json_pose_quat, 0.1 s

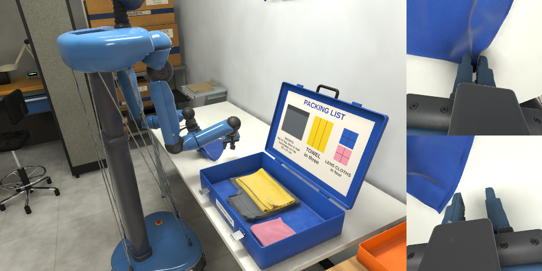R 451 -202 85, 20 49 -85, 92 -38 0, 33. L 335 -67 63, 15 -10 -98, -80 -60 -6, 10. Base. Camera -447 -1327 850, 49 76 -43, 82 -57 -7
{"right": {"position": [0.451, -0.202, 0.085], "rotation": [0.154, -0.799, -0.535, -0.230], "gripper": 0.033}, "left": {"position": [0.335, -0.067, 0.063], "rotation": [0.012, 0.889, -0.447, 0.093], "gripper": 0.010}, "base": [0.000, 0.000, 0.000]}

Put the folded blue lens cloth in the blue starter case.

{"right": {"position": [0.451, -0.201, 0.085]}, "left": {"position": [0.346, -0.061, 0.076], "rotation": [0.023, 0.881, -0.457, 0.121], "gripper": 0.008}}
